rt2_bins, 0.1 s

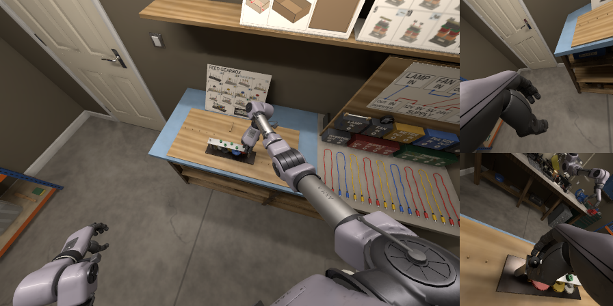R 529 -342 126, 0 0 -100, -47 88 0, 24, tips 15 27 124, 22 66 126, 5 66 125, -11 40 66, -27 38 59. L 441 389 206, 0 0 -100, -100 0 0, 44, tips 15 -18 124, 23 -76 126, 5 -76 125, -13 -76 122, -34 -77 109. Base. Head -29 62. Camera 216 -32 871, 41 -23 -88, -49 -87 0

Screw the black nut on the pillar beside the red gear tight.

0 128 128 128 128 128 128 205 128 125 128 128 128 128 128 127 128 128 128 128 128 128 128 128 128 128 128 128 128 138 128 128 128 128 128 128 128 128 128 128 128 128 128 128 128 128 128 128 128 128
